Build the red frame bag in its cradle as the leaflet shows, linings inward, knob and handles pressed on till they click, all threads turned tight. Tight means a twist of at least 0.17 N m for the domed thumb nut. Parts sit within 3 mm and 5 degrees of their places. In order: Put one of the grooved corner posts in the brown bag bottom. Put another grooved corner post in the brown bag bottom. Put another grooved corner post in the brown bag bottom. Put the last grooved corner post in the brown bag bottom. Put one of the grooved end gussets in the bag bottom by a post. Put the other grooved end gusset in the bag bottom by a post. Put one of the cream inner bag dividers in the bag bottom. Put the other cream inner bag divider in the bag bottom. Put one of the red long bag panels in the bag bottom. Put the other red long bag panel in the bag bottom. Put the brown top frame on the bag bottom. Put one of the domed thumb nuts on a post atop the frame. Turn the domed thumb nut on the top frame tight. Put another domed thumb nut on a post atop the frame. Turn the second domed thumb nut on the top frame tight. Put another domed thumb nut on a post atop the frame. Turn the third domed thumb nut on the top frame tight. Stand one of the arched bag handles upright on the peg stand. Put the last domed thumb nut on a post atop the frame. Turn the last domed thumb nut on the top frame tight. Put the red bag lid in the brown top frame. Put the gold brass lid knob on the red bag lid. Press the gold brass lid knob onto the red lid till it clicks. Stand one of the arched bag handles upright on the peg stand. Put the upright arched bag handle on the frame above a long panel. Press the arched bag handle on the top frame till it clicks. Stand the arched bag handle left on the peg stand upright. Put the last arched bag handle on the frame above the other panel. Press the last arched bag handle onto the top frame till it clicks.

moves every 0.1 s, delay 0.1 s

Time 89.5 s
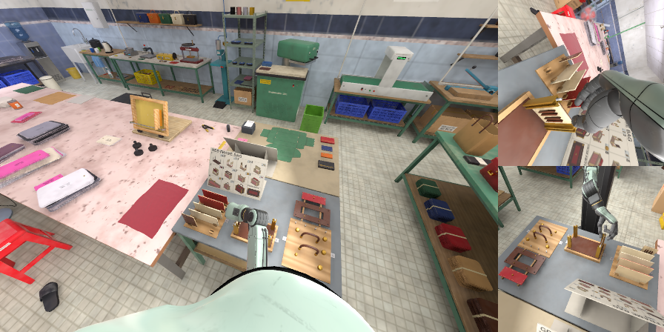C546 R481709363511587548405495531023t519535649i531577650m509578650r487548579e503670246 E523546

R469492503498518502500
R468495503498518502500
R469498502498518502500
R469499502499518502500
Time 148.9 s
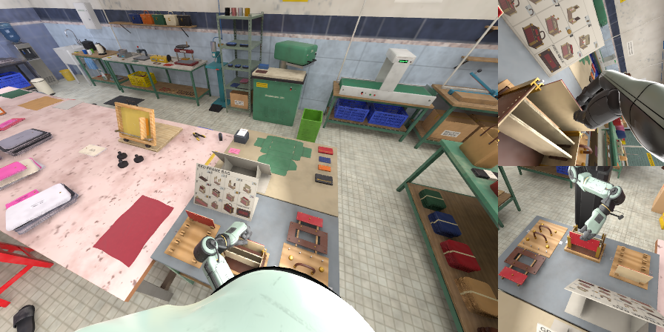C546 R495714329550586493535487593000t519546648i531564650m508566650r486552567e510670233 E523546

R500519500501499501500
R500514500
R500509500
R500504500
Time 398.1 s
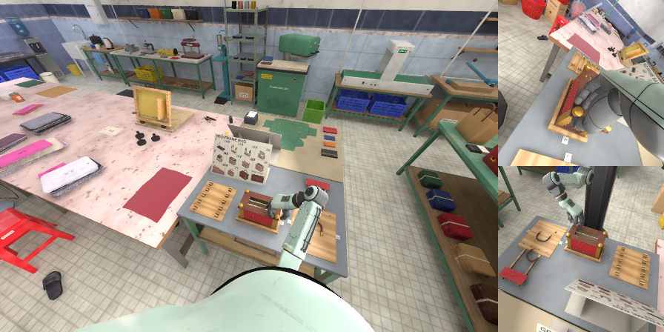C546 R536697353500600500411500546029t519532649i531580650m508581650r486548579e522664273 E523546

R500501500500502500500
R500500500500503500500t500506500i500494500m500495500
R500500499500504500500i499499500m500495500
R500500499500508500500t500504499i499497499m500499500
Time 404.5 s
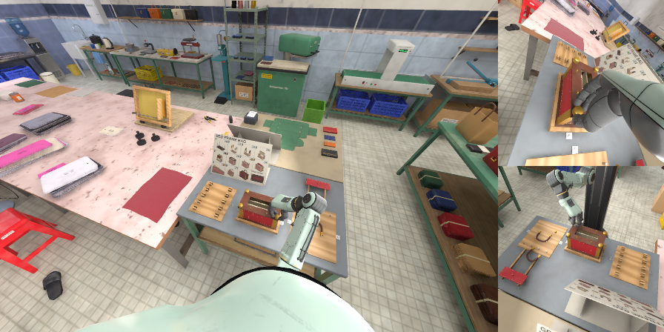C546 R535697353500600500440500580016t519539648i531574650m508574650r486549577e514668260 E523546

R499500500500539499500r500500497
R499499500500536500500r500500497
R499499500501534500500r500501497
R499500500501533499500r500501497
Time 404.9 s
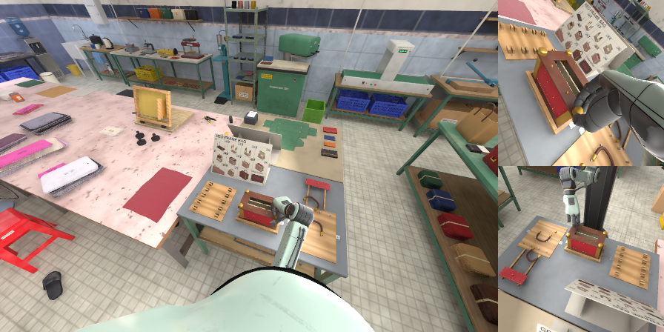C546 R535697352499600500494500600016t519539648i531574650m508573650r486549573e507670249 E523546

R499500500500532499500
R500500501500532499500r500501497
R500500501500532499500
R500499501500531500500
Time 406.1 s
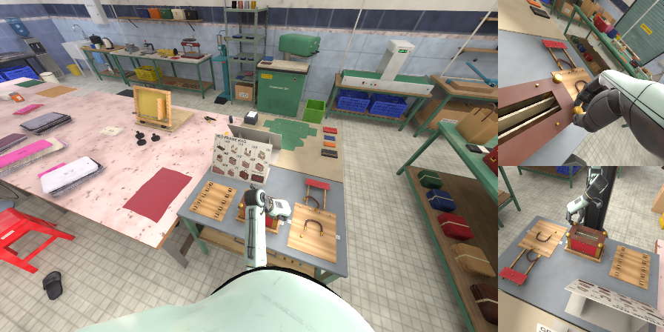C546 R535697353500600501600500501016t519538649i531573650m508572650r486551567e504667268 E523546

R501499501499507500500
R501499500
hold
Rt501509498i499496499m500497499
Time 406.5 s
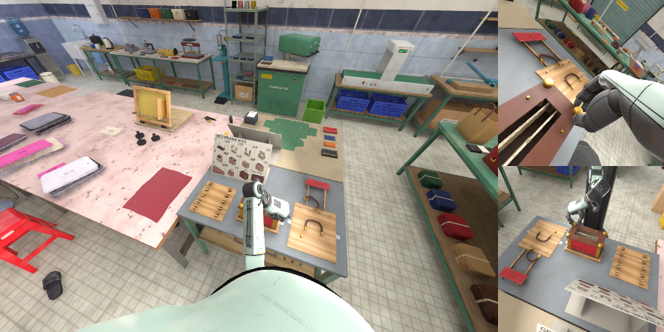C546 R535697353501600501599499489016t519538649i531573650m508572650r486551567e503666270 E523546

R501499500499498500500t500502500i500499500m500499500
R501499500499497501500t500499500i500501500m500501500
R501499500499495501500
R500499500500489500500i500501500m500501500
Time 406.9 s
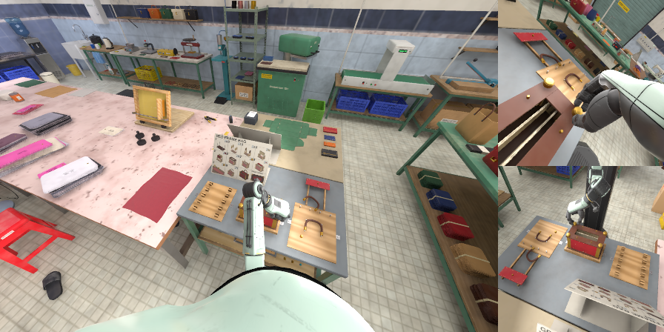C546 R535697353500600500600500492019t519536649i531574650m508573650r486551567e504667269 E523546

R500500500500474500500t500500499i500502500m500502500
R500501499500462500500t500497500i500504500m500504500
R500500498501459500500t500495500i500506500m500508500r500498504
R500500499501461500500i500504500r500497507
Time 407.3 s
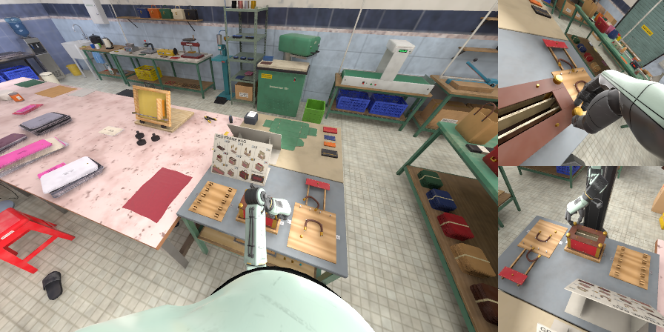C546 R535697353500600499594500534023t519534649i531577650m508576650r486551567e504669256 E523546

R501500500500463500500t501498500m500504500r500497508
R500500500500466500500i500501500r500499507
R500500499501468501500m500499500r500500505
R500500499501468501500r500501504
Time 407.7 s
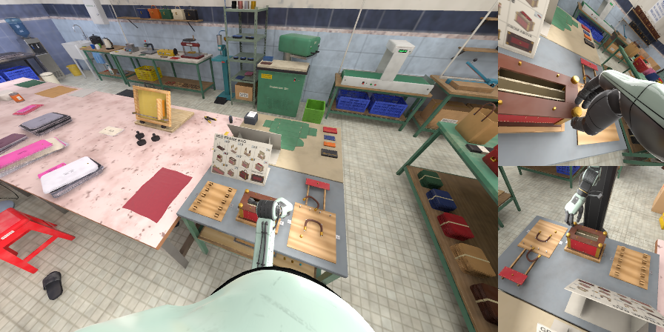C546 R535697353501600499563500578031t519531649i531580650m508582650r486548577e504670247 E523546

R500501499501468500500
R501500500501469500500r500500501
R501500500500469501500
R500500500500468501500
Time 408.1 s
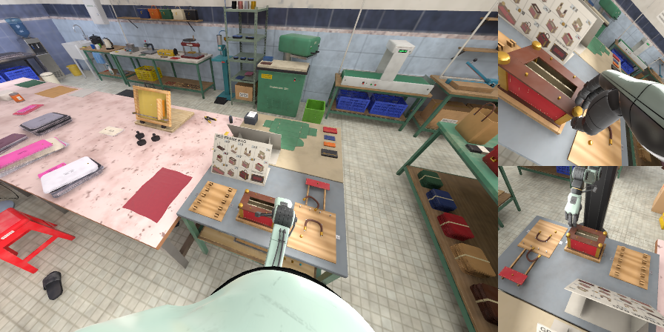C546 R535697353501600500519500598031t520531649i531581650m508581650r486549579e506670248 E523546

R500500501500467501500
R501500500500467501500
R501500500500464500500
R500500500500460500500
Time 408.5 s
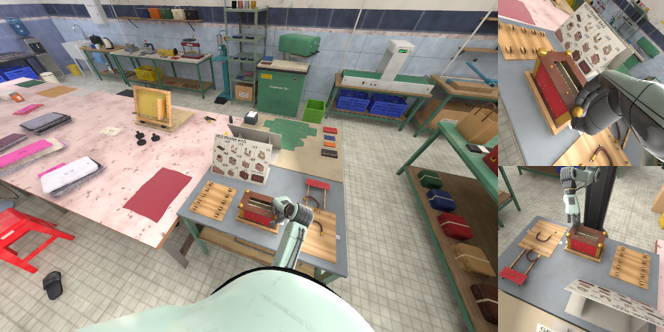C546 R535697353500600501468499595031t520531649i531581650m508581650r486548579e511669256 E523546

R500500501499458501500
R501500501499455501500
R501500500499460501500
R501499500499478501500
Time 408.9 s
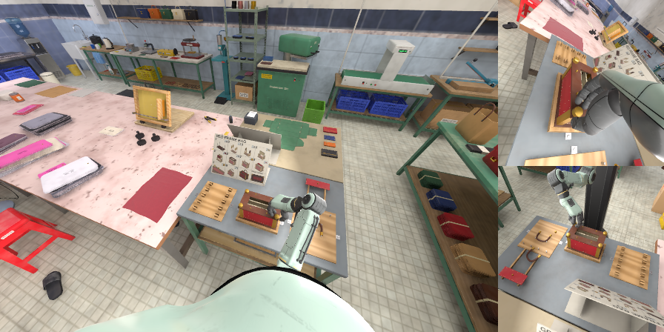C546 R535697353500600502417499556031t520531649i531581650m508581650r486548579e521664271 E523546

R500499500
R499499499499500500500
hold
Rt500503500i500498500m500497500
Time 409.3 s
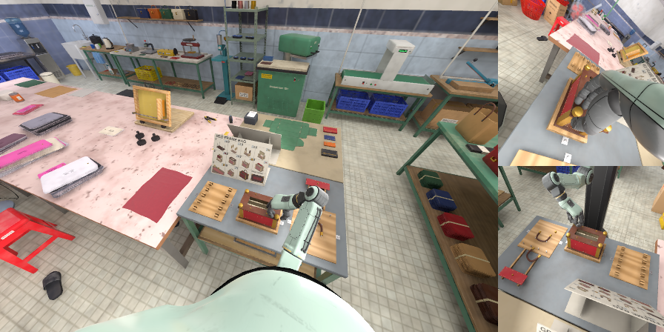C546 R535697353500600501411499546031t520531649i531581650m508581650r486548579e522664273 E523546

R501501501t500506500i500496500m500494500
R500501500500501500500i500496500
R500501499500502500500t500505500i500495500m500494500
R500500499500503500500t500505500i500495500
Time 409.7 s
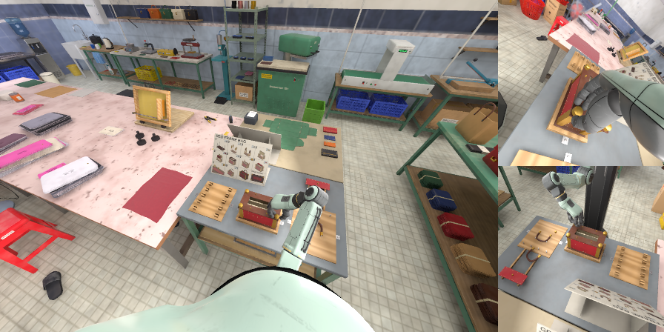C546 R535697353499600500412499547021t520536649i531577650m508575650r486548579e522664272 E523546

R500500500500505500500i500495500m500499500
R500500500500512500500t500504498i499499499m500497498
R500501499500527500500t501508497i499498499m500495497r500500497
R500501499500540500500t501509497r500500496
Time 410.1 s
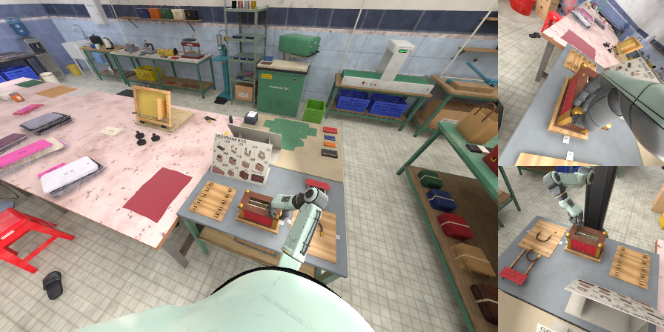C546 R535697353500600500420500560018t519538649i531574650m508574650r486548579e519666267 E523546

R499500499500543500500i499497499m500495498
R499499500500541499500t501510498i499495499m499494498r500500497
R499500500501538499500t502511497i499495498m499493497r500500497
R500500500501536499500i499495498r500500497
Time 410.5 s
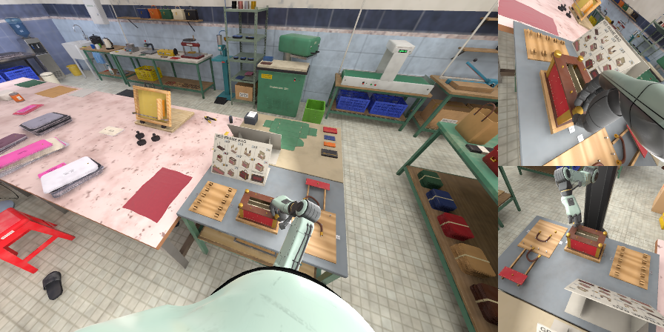C546 R535697353500600499471500596016t519539648i531574650m508574650r486548575e509670253 E523546

R500500500501534499500t502513496i499494498m500492497r500501497
R500500500501532499500m500493498r500501497
R500499501500532500500r500501497
R500499501500531500500
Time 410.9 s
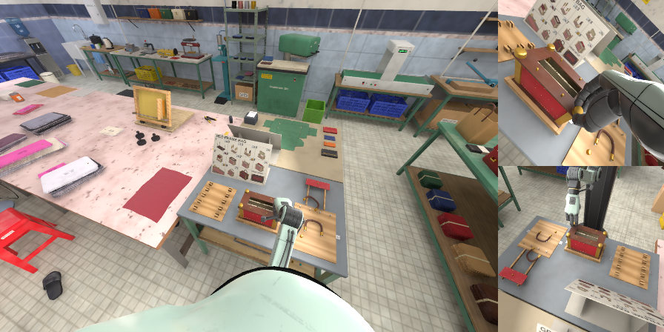C546 R535697353500600500523500597016t520539648i531575649m508573650r486549571e505670246 E523546

R500500501500531499500t501513496r500501497
R500500500500532499500
R500500500500532500500
R501500501500533500500r500502499
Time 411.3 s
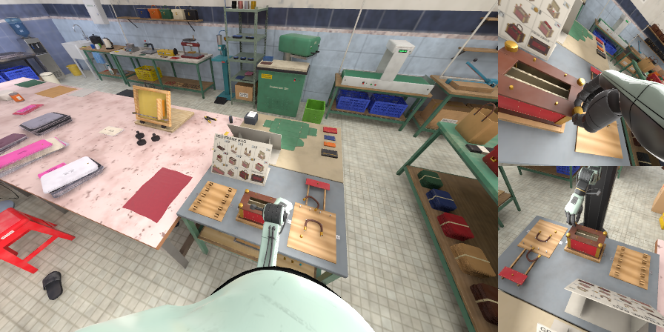C546 R535697353500600500566500575016t520539648i531574649m508573650r486550568e504670248 E523546

R501500501500536500500
R501500501500538500500
R501500501499540500500
R501500500499543500500
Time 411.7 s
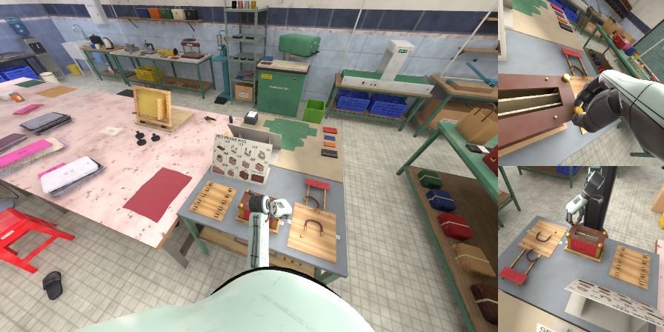C546 R535697353500600501596500529016t520538648i531574649m508573650r486552567e504669261 E523546

R501499500499535500500
R501499500499517500500
hold
hold
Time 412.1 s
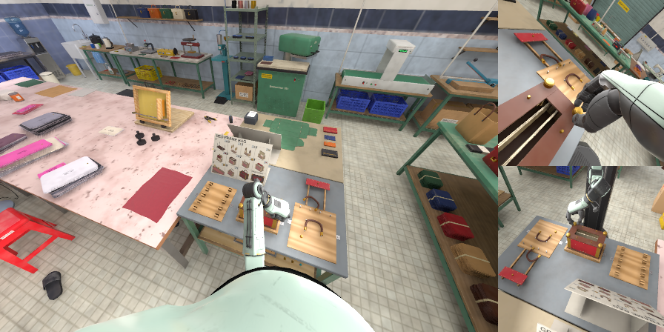C546 R535697353501600501599499489016t519538648i531573649m508573650r486552567e504666269 E523546

hold
Rt500507499i500498500m500497499
R501499500499498501500t499500500i500499500m500499500
R501499500499495501500t500499500i500501500m500501500
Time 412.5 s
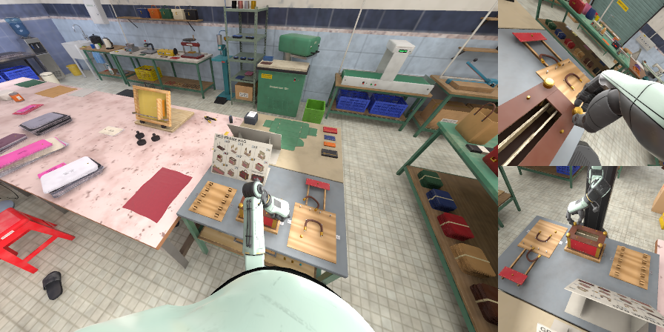C546 R535697353501600500599499489017t519538649i531574650m508573650r486552567e504666270 E523546

R501500499500491500500
R500500499500477500500t500500499i500502500m500502500
R500500499500463500500t500500499i500502500m500502500
R500500499500459500500t500496500i500505500m500506500r500500501
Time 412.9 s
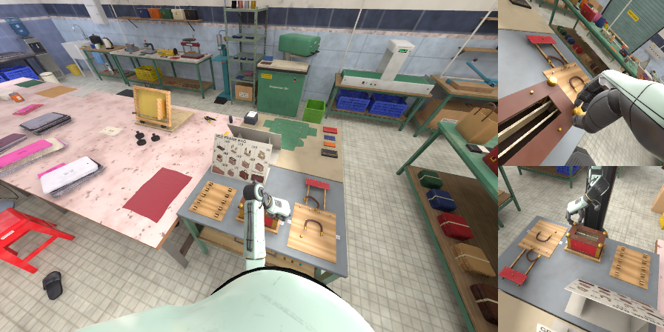C546 R535697353500600500599500516020t520535648i531575649m508574650r486552567e504669260 E523546

R500500499500461500500t500495500m500507499r500498505
R500501499501463500500m500505499r500496508
R500501500501465501500t500499500i500502500m500502500r500497508
R500500500501467501500r500499507
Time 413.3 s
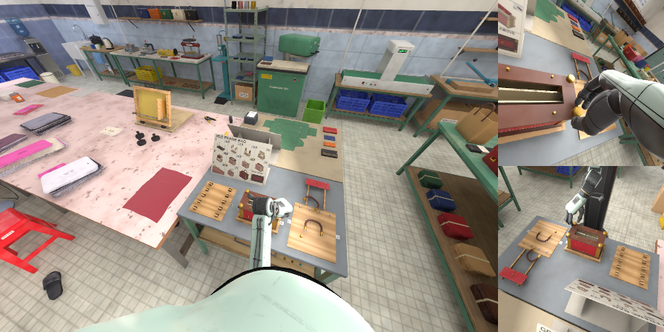C546 R535697353501600499574500568030t519531648i531579649m508581649r486549573e504670249 E523546

R500500499501468500500r500500505
R500500499501468500500
R501500500501469501500
R501500500500469501500
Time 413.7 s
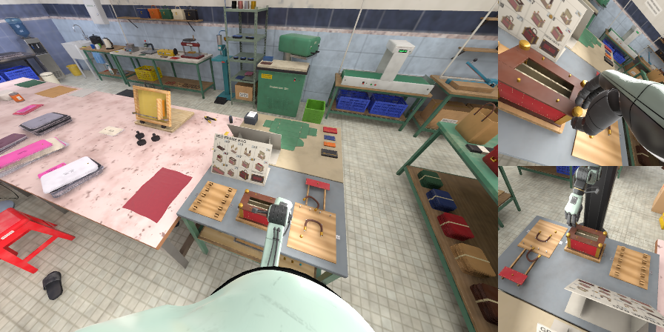C546 R535697353501600500533500595030t520532648i531580649m508581650r486549579e505670247 E523546

R500500500500468500500
R500500500500467500500
R501500500500467501500
R501500500500465501500
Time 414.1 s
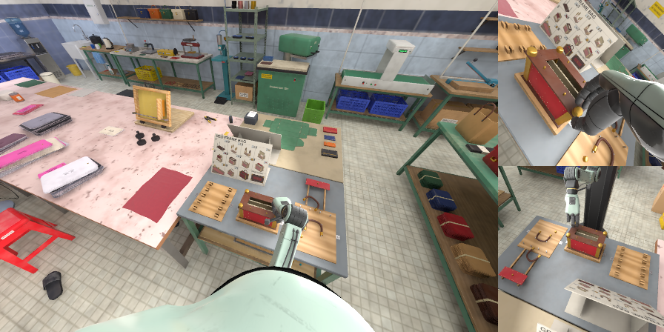C546 R535697353501600500483500599030t520532648i531580649m508581650r486549579e509670253 E523546

R501500500500461501500
R500500501499458501500
R500500501499456500500
R501500500499458501500
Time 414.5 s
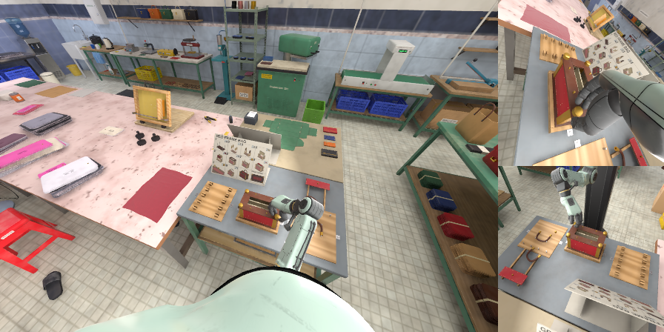C546 R535697353501600501430500571030t520532648i531580649m508581650r486549579e518666267 E523546

R501499500499474501500
hold
hold
hold
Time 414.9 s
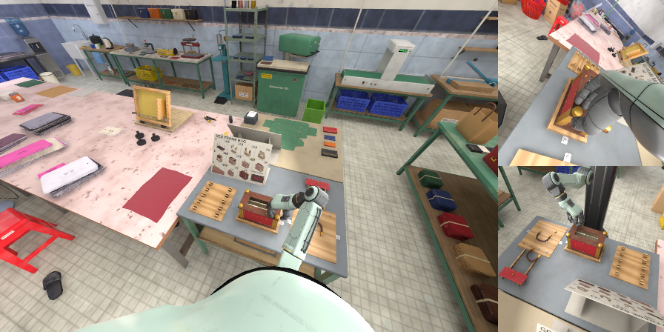C546 R535697353500600501411499546030t520532648i531580649m508581650r486549579e522664273 E523546

Rt500501500m500498500
R500501501500501500500t500504500i500496500m500495500
R500501500500502500500i500493500
R500500499500503500500t500504501i500495501m500495500
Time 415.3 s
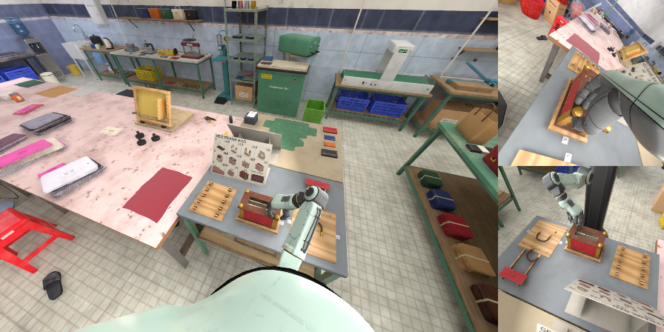C546 R535697353500600500412500547026t520534648i531579649m508578650r486549579e522664272 E523546

R500500500500504500500t500503500i500496500m500495500
R500500500500508500500t500504500i500501500
R500501499500522500500t500501499i500498499m500499499
R500501499500537500500t500506498i499496499m500497498r500500499
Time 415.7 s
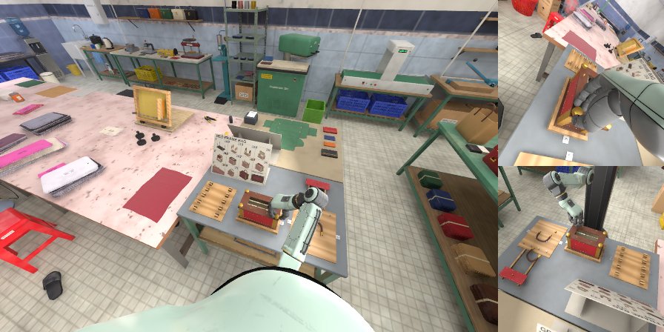C546 R536697353500600500418500557019t520537649i531575650m508574651r486549579e520666268 E523546

R499500499500543500500t501511497i499493499m500495498r500500496
R499499499500542500500t502513496i499493498m500493497
R500499499501540499500r500500496
R500500500501537499500t503512497i499493498m500493497r500500497
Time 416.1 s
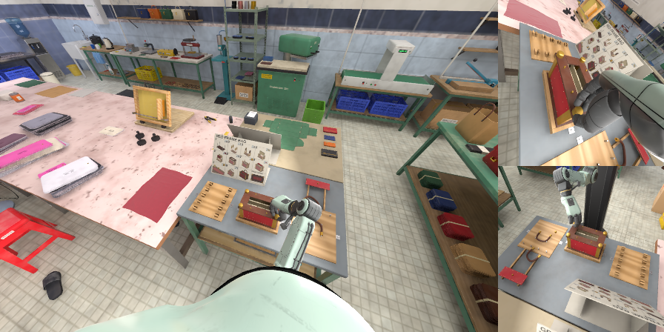C546 R536697353499600500467500594016t519539648i531574650m508574650r486549576e510669254 E523546

R499499500501534500500r500500497
R499499500500533500500r500501497
R499500500500532499500r500501497
R499500500500531499500
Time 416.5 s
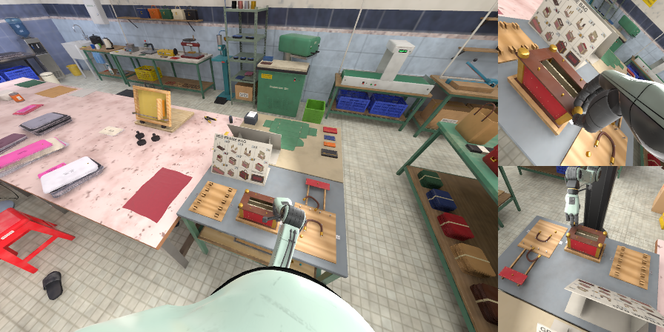C546 R535697353499600500519500598016t519539648i531574650m508573649r486549572e505670247 E523546

R500499500500531499500r500501497
R500500500500532499500
R500500501500532499500
R500500501500533500500r500501498
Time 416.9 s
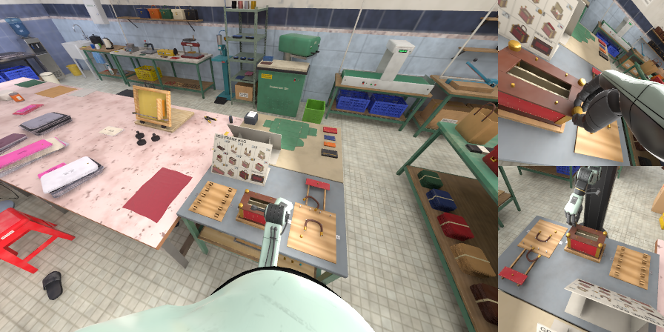C546 R535697353500600500563500578016t520539648i531574650m508573649r486550569e504670248 E523546

R500500501500535500500
R500500501500537500500
R500500501499540500500
R500500501499543500500
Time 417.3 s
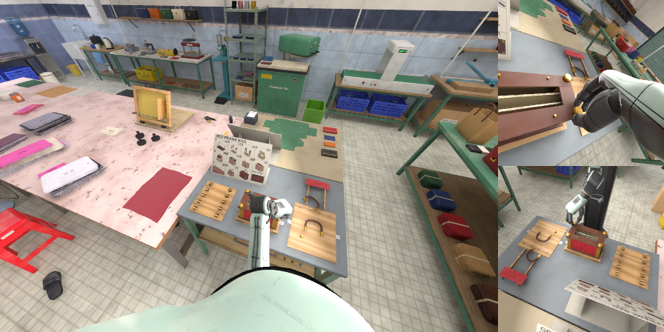C546 R535697353500600501594500533016t520538648i531573650m508573649r486551567e504669259 E523546

R500500501499539500500
R501499501499522500500
hold
hold
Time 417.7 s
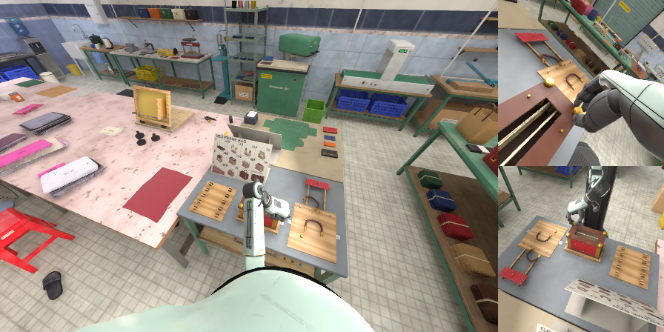C546 R535697353501600501599499489016t519538648i531573650m508573649r486551567e504666269 E523546

Rm500496498
R501499500499498500500t501505498i499498499m500498499
R501499500499495500500t499500500i500501500m500501500
R500500500500491501500t500499500
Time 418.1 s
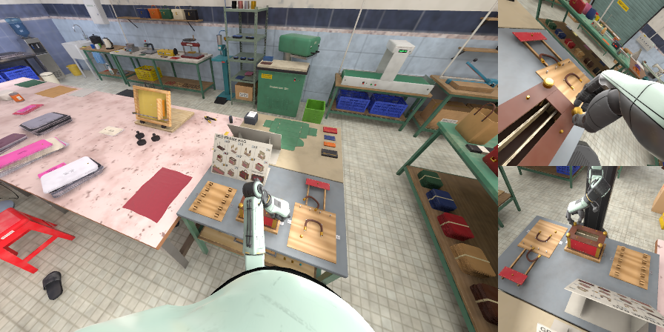C546 R535697353501600500600499491016t519537648i531573650m508573649r486551567e504667269 E523546

R500500500500477501500i500501500m500501500
R500500499500463500500t500499500i500501500m500501500
R500500499500459500500t500499500i500502500m500503500
R501500499500461500500t500495500i500506500m500507500r500499502
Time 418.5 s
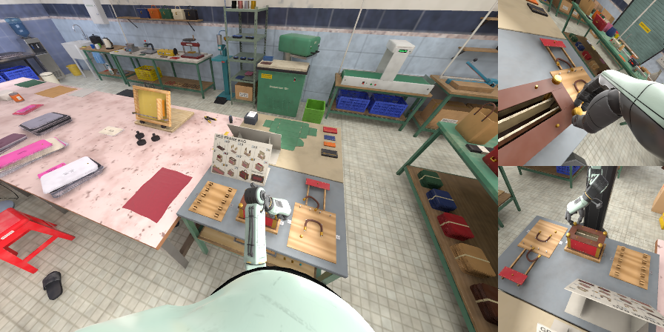C546 R535697353500600499595500531020t519535649i531575650m508574649r486551567e504669257 E523546

R500501499501463500500r500498506
R500501500501465500500t500497500r500497508
R500500500501467501500r500498508
R500500499501468501500r500499506
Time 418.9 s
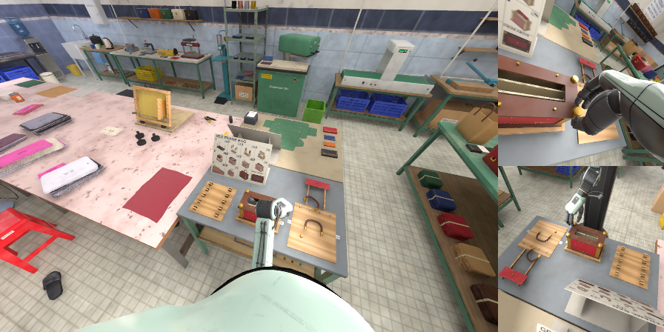C546 R535697353501600499564500576030t519531649i531580650m508581649r486549574e504670247 E523546

R500500499501468500500r500500504
R500500500501469500500r500500503
R501500500500469501500
R501500500500468501500
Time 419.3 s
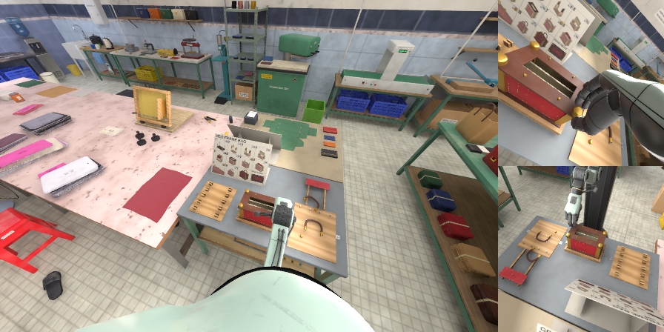C546 R535697353501600500521500598030t519531649i531580650m508581649r486548579e505670247 E523546

R501500500500467501500
R500500500500467501500
R500500500500465501500
R501500500500461500500
